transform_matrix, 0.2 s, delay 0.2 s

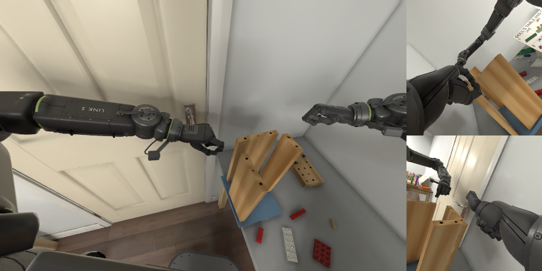R 486 -249 1088, -13 59 -80, 44 75 49, 0, tips 62 72 57, 17 35 54, 5 34 54, -8 32 49, -17 32 46. L 392 10 1055, 5 -53 -85, -5 85 -53, 0, tips 24 -47 91, 19 -54 91, 5 -34 54, -8 -31 50, -18 -31 46. Base. Camera 133 9 1401, 68 8 -73, 12 -99 0
right matrix: -0.889 0.439 -0.131 0.486 0.285 0.754 0.592 -0.249 0.359 0.489 -0.795 1.088; gripper: 0.000; thumb: 0.062 0.072 0.057; index: 0.017 0.035 0.054; middle: 0.005 0.034 0.054; ring: -0.008 0.032 0.049; little: -0.017 0.032 0.046
left matrix: -0.997 -0.054 0.050 0.392 -0.072 0.845 -0.530 0.010 -0.014 -0.532 -0.847 1.055; gripper: 0.000; thumb: 0.024 -0.047 0.091; index: 0.019 -0.054 0.091; middle: 0.005 -0.034 0.054; ring: -0.008 -0.031 0.050; little: -0.018 -0.031 0.046
base: 0.000 0.000 0.000

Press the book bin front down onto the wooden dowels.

right matrix: -0.962 0.241 -0.124 0.454 0.165 0.883 0.439 -0.240 0.216 0.402 -0.890 1.084; middle: 0.005 0.034 0.053; ring: -0.009 0.031 0.049; little: -0.017 0.031 0.046
left matrix: -0.981 0.189 0.036 0.395 0.163 0.916 -0.366 -0.072 -0.102 -0.353 -0.930 1.096; thumb: 0.025 -0.053 0.089; index: 0.019 -0.051 0.090; ring: -0.008 -0.031 0.049
